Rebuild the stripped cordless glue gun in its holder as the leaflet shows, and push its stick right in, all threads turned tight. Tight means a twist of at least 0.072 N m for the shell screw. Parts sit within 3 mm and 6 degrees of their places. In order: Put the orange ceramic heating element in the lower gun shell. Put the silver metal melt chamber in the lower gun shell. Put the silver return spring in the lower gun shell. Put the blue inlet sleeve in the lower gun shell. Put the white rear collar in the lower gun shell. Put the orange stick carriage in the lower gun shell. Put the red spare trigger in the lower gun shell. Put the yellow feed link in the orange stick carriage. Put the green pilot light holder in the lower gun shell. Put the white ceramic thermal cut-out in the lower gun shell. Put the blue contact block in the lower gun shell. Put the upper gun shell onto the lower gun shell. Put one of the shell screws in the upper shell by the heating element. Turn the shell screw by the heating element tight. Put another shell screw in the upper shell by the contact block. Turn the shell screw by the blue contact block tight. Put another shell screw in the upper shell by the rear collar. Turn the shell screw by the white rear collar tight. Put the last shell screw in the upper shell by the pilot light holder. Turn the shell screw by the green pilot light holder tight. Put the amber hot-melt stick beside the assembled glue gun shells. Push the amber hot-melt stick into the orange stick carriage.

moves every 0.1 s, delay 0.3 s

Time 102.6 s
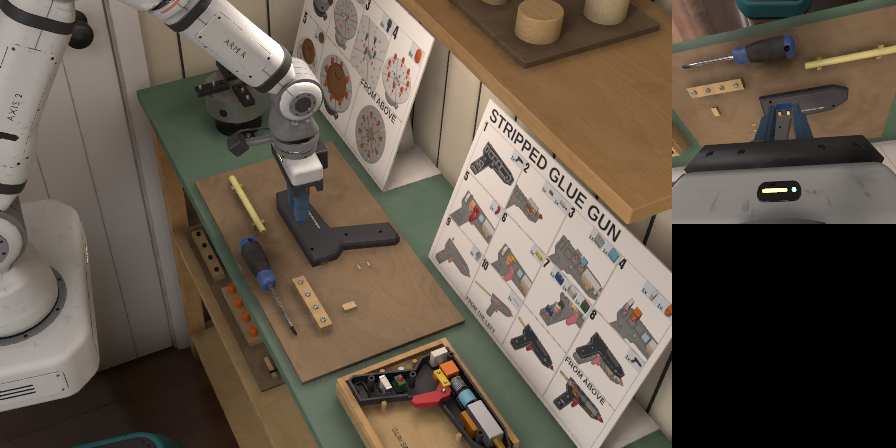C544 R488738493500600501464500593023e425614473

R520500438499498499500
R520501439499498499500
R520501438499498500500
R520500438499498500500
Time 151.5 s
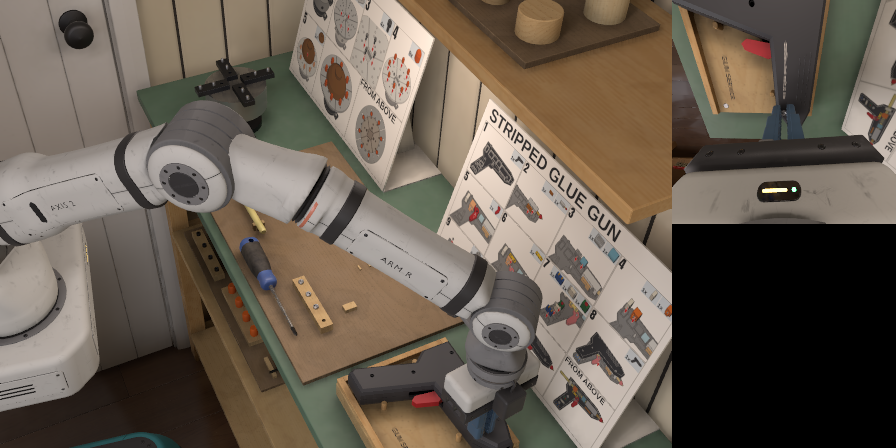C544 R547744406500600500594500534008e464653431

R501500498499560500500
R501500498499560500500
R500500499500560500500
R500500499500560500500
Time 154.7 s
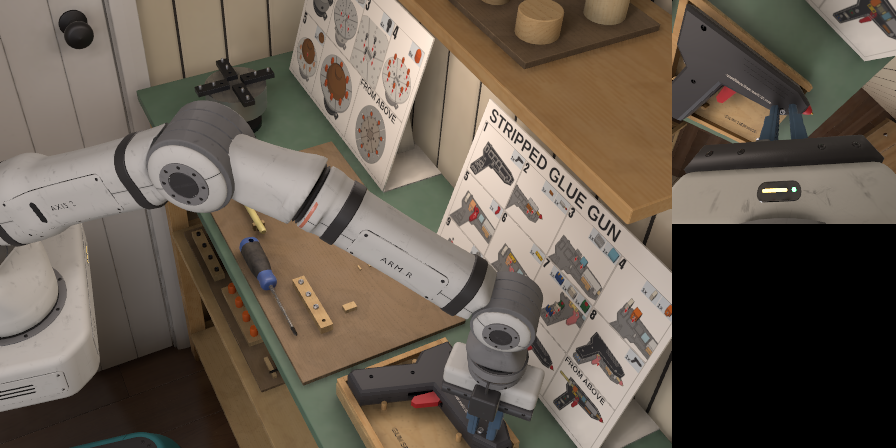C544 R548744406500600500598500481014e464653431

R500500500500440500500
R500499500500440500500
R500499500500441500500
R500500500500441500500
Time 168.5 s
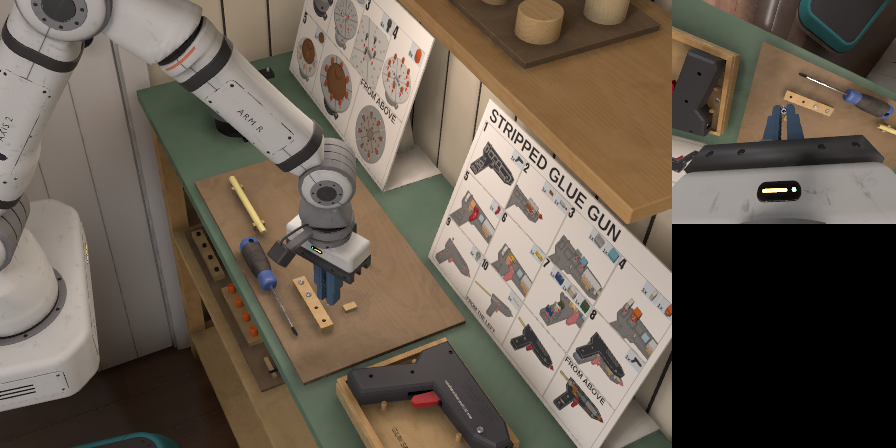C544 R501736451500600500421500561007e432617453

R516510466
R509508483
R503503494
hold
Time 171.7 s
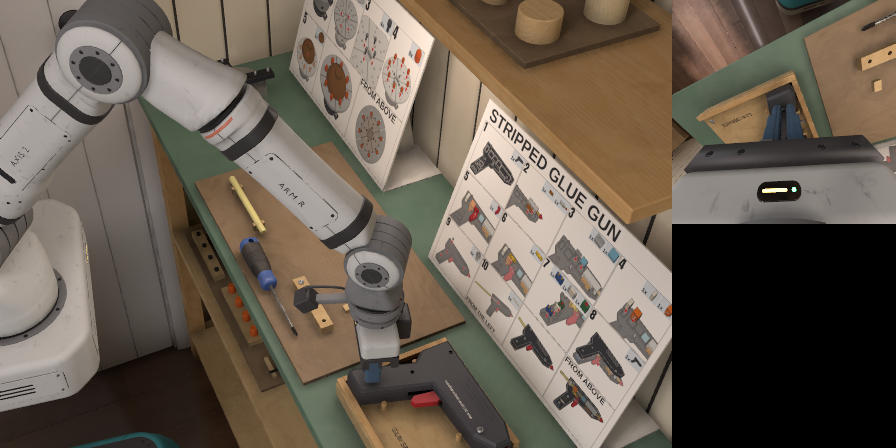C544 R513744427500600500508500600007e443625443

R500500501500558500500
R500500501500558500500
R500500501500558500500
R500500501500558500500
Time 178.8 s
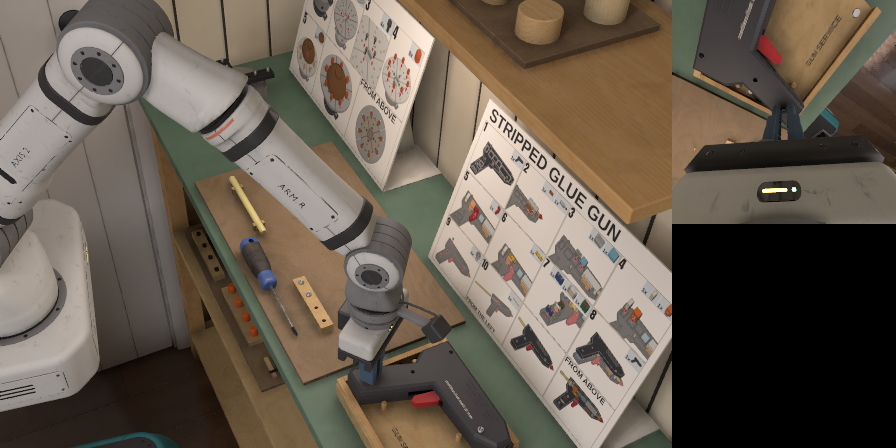C544 R513744427500600500433500426008e443626443

R500499500500559500500
R500499500500559500500
R500499500500560500500
R500499500500560500500
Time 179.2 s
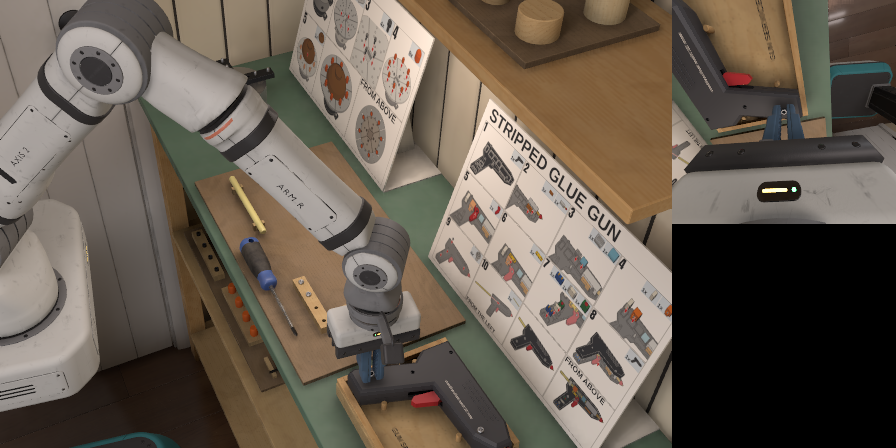C544 R513744427500600500400500500008e443626443

R500499500500560500500
R500499500500559499500
R500499500500560499500
R499499500500560500500
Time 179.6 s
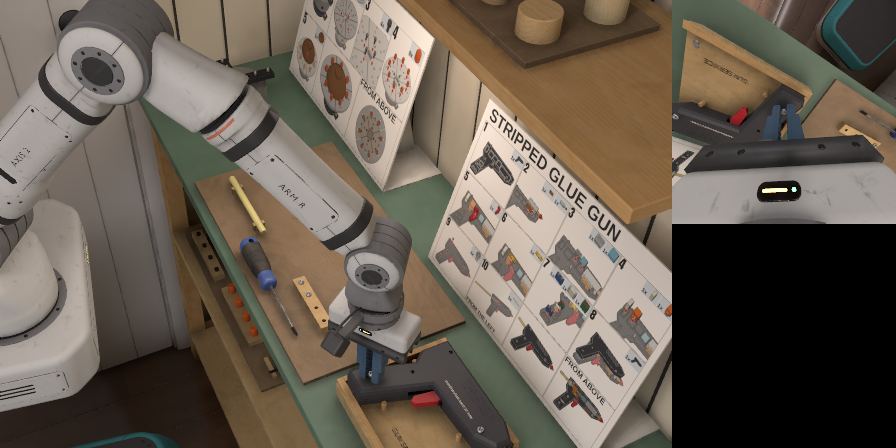C544 R513744427500600500426500567008e443626443

R499500500500560500500
R500500500500559500500
R500500501501559500500
R500499501501560500500
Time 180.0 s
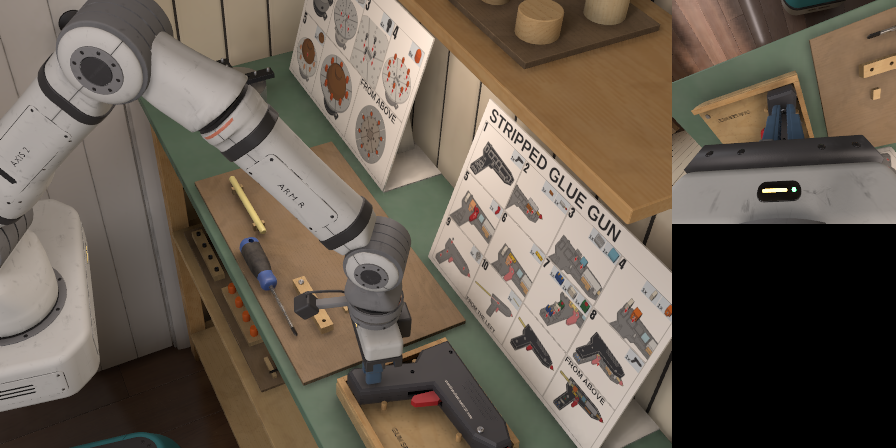C544 R513744427500600499500501600008e443626443

R500499501500560500500
R500499501500560500500
R500500501500560499500
R500500501500560499500
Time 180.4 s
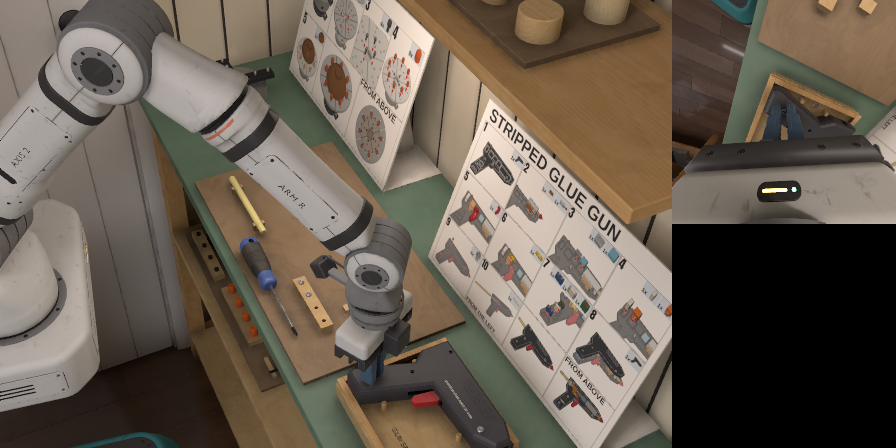C544 R513744427500600500574500568008e443626443

R500500501500559499500
R500499501500559500500
R500499501501560500500
R500499501501560499500
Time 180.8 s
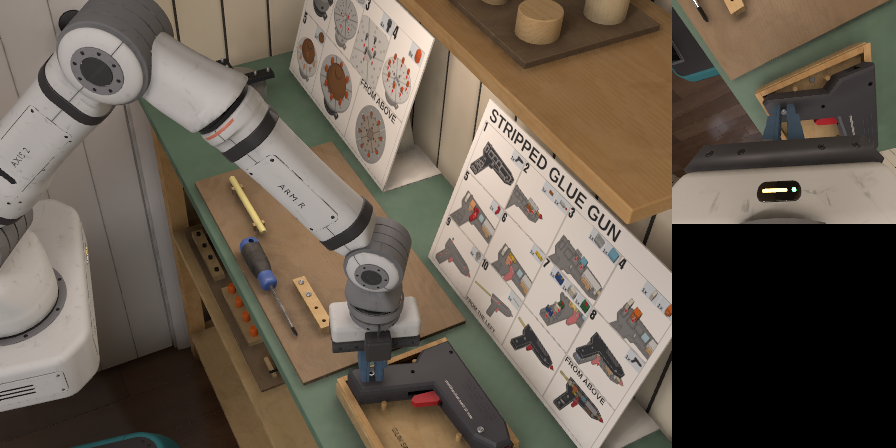C544 R513744427500600499600500491008e443626443

R500500501500560499500
R500500501500559500500
R500500501500556500500
R500500500500537500500
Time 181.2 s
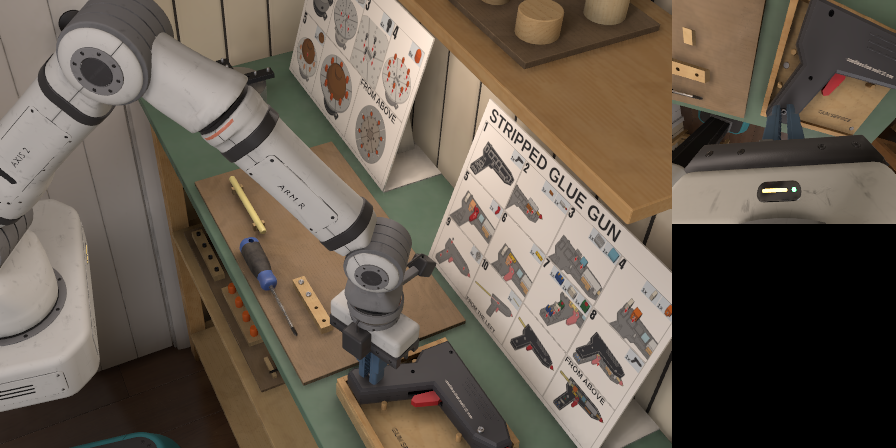C544 R513744427500600500560500420008e443626443

hold
hold
hold
R500499500500500500510
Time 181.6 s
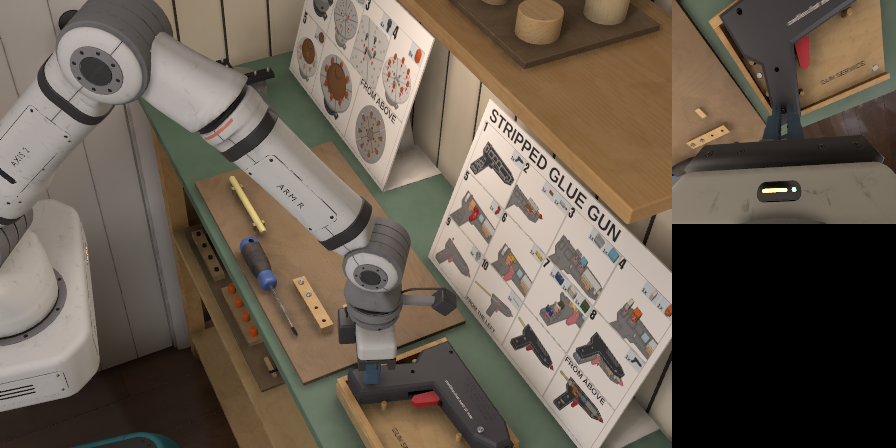C544 R513744427500600500501500400008e443626443

R500499500500500500505
hold
hold
R500500500500488500500
R500500500500466500500
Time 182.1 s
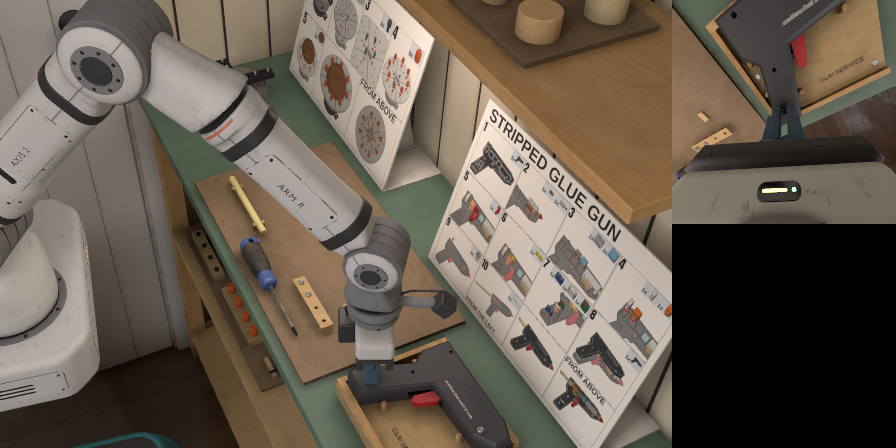C544 R513744427500600500501500400013e443626443

R500500500500448500500
R500500500500441500500
R500500500500440500500
R500500500500440500500
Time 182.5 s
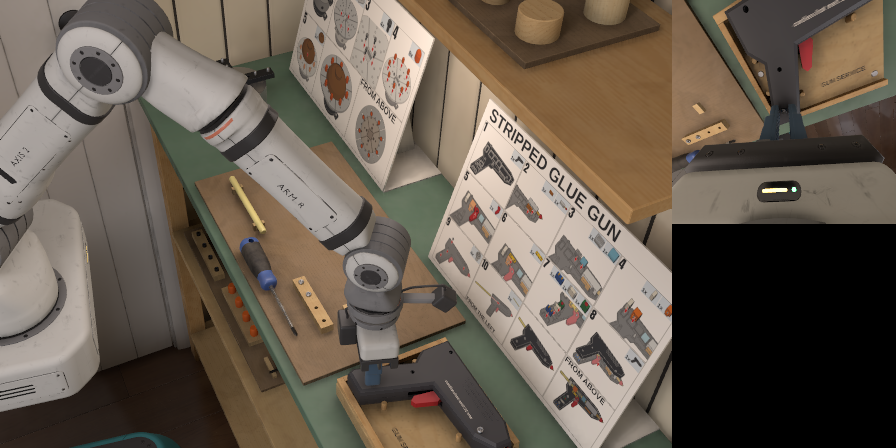C544 R513744427500600500530500405013e443626443

R500500500500440500500
R500499500500440500500
R500499500500441501500
R500500500500441501500
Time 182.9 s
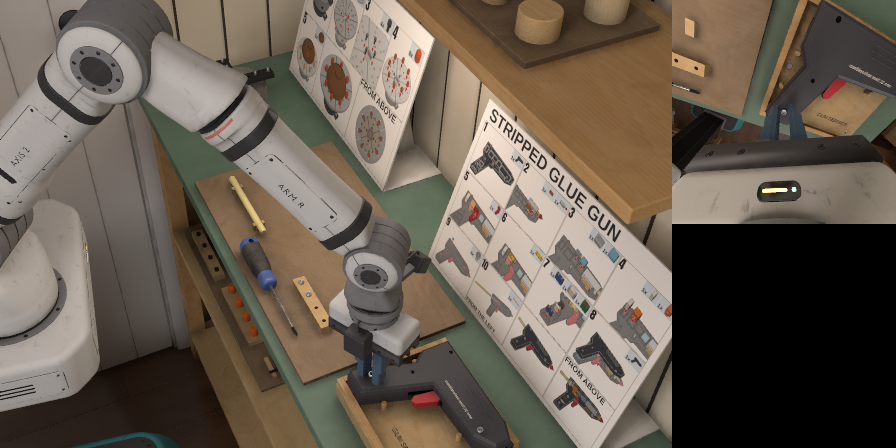C544 R513744427500600500595500468013e443626443

R500500500500440500500
R500500500500440500500
R499499500500440500500
R500500500500440500500
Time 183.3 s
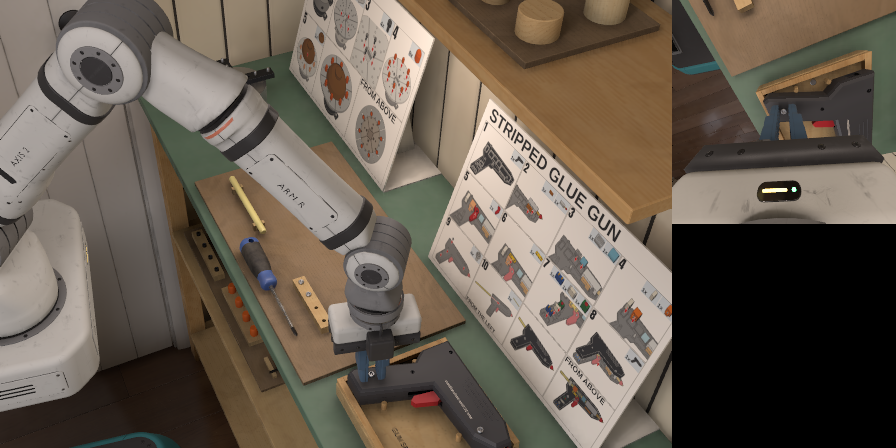C544 R513744427500600500592500539013e443626443

R500500500500441500500
R500500500500441500500
R500500500500440500500
R500500500500440500500
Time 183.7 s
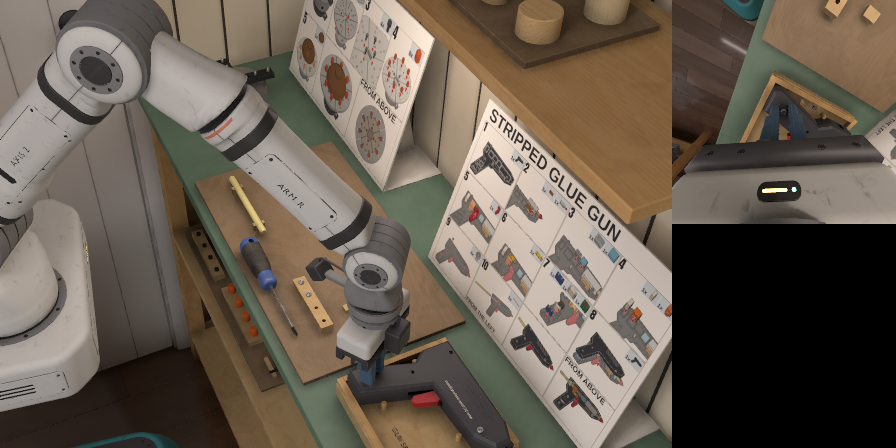C544 R513744427500600500532500595013e443625443

R500500500500440500500
R499499500500441500500
R500499500500441500500
R500500500500440500500
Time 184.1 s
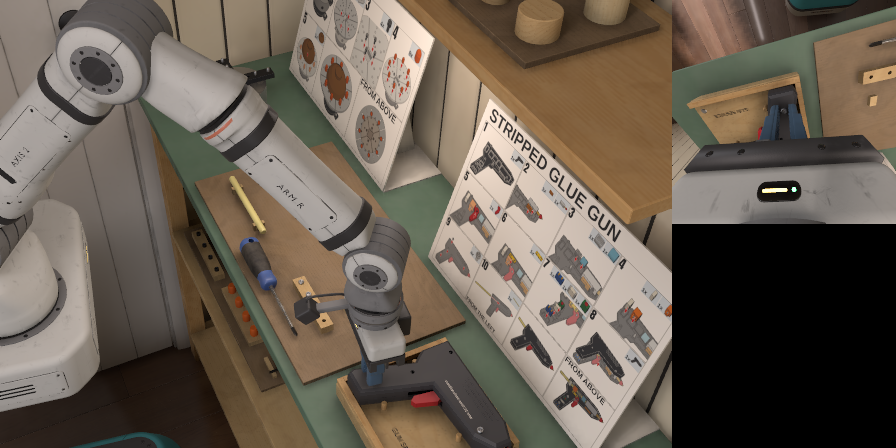C544 R513744427500600500452500588013e443626443

R500500500499440500500
R500500500499440500500
R500499500500441500500
R500500500500440500500
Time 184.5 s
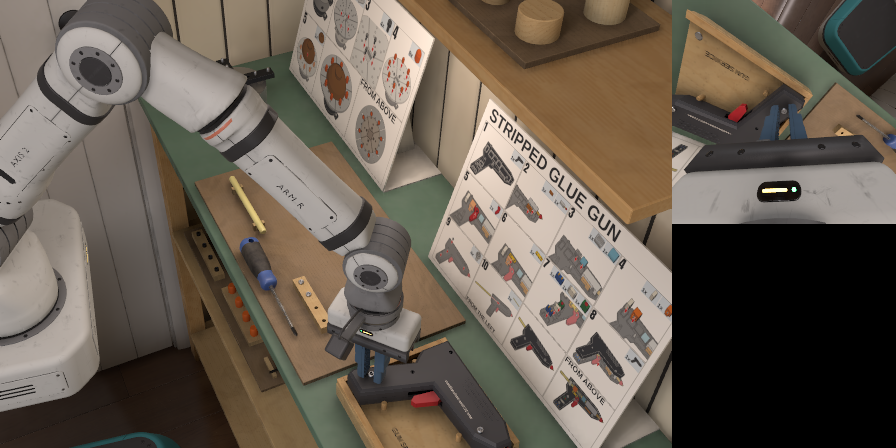C544 R513744427500600500403500523013e443626443

R500500500500440500500
R499500500500440500500
R500499500500453500500
R500500500500475500500
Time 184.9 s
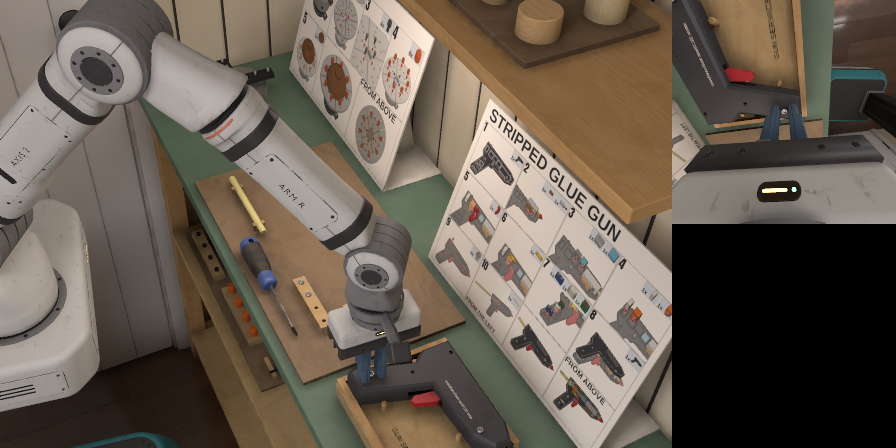C544 R513744427500600500424500435013e443626443

hold
hold
hold
hold
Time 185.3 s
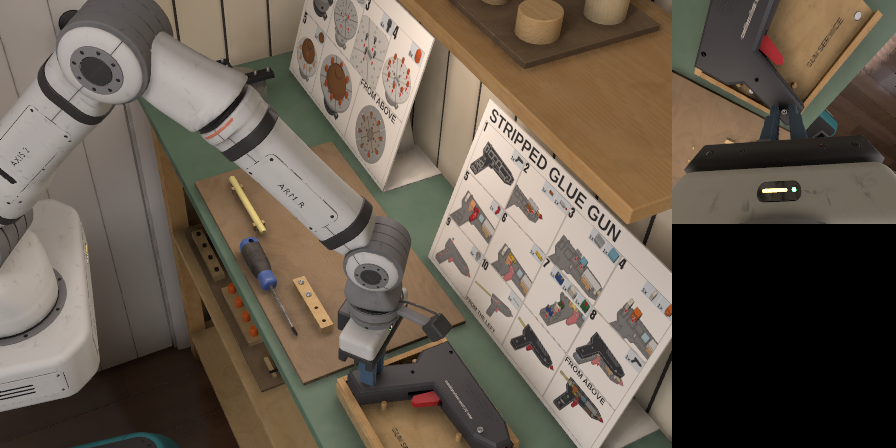C544 R513744427500600500458500409013e443626443

R500500500500500500487
hold
hold
hold
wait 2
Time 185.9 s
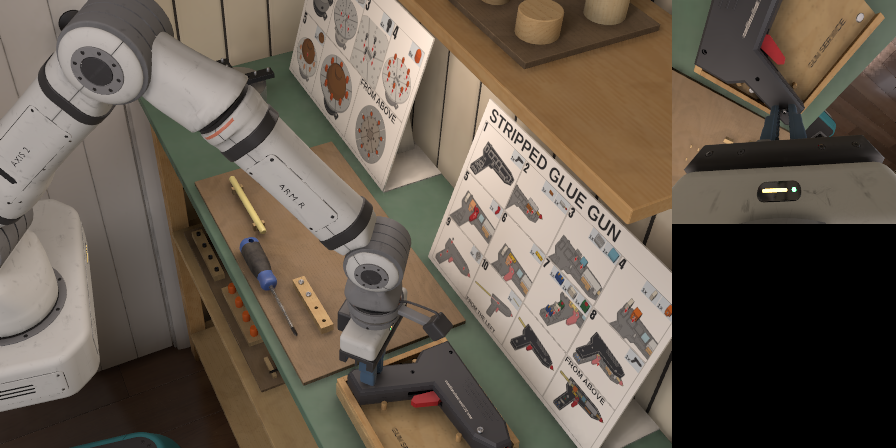C544 R513744427500600500458500409008e443626443

R500500500500504500500
R500500500500523500500
R500500500500545500500
R500500500500557500500
R500500500500559500500
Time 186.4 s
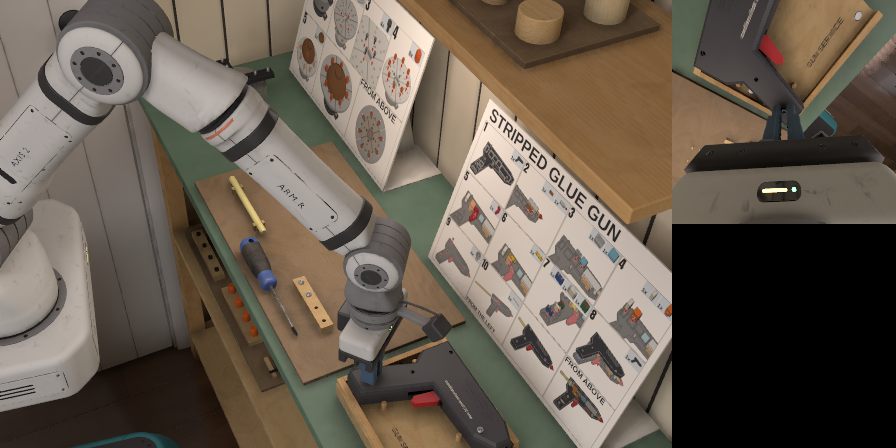C544 R513744427500600500447500415008e443626443

R500500500500559500500
R500500500500560500500
R500500500500560500500
R500500500500560500500
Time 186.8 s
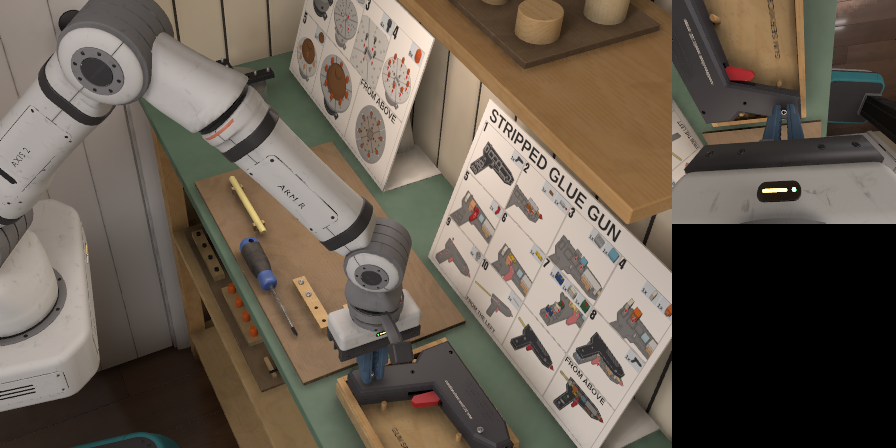C544 R513744427500600500402500479008e443626443

R500500500500560500500
R500500500500560500500
R500500500500559500500
R500500500500559500500
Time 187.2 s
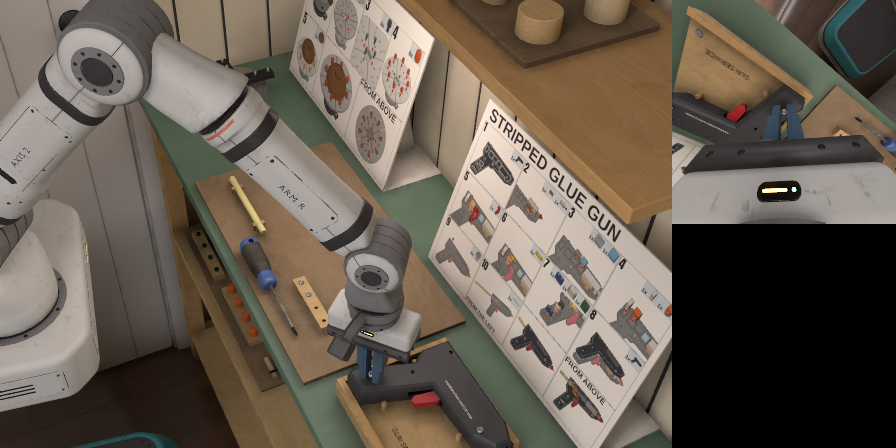C544 R513744427500600500419500559008e443626443

R500500500499560500500
R500500500499560500500
R500500500500560500500
R500499500500559500500
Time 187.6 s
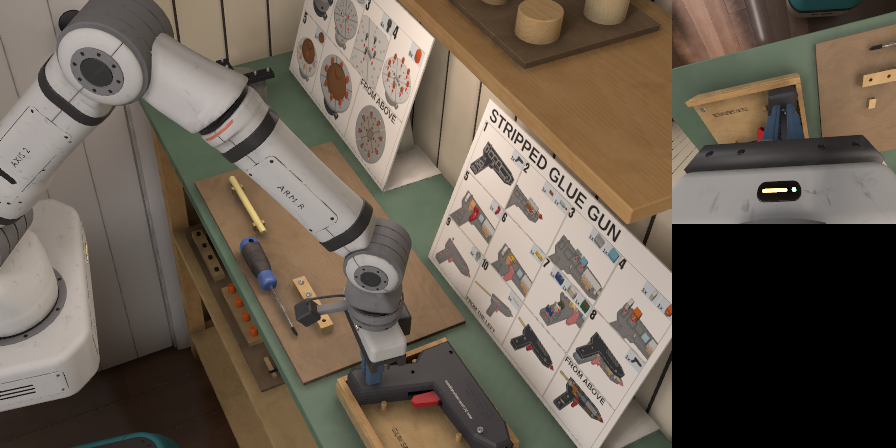C544 R513744427500600500489500599008e443626443

R500499500500559500500
R500499500500560500500
R500500500500560499500
R500500500500560499500
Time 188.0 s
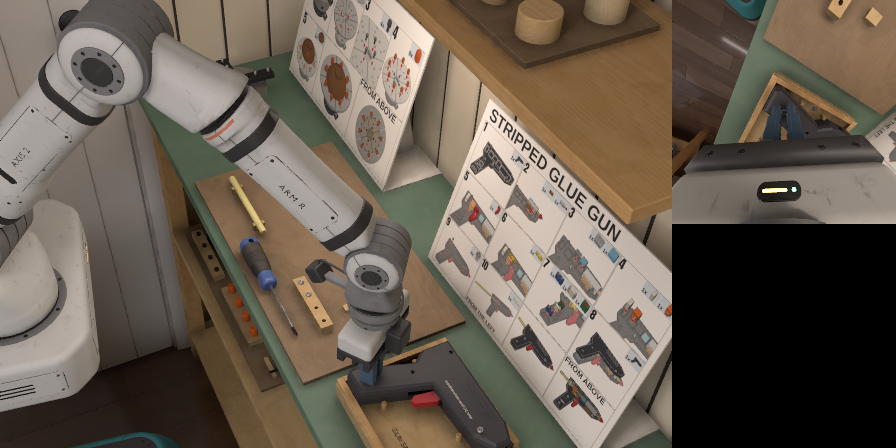C544 R513744427500600500566500575008e443626443

R500499500500560500500
R500499500500560500500
R500499500500559500500
R500500500500559500500
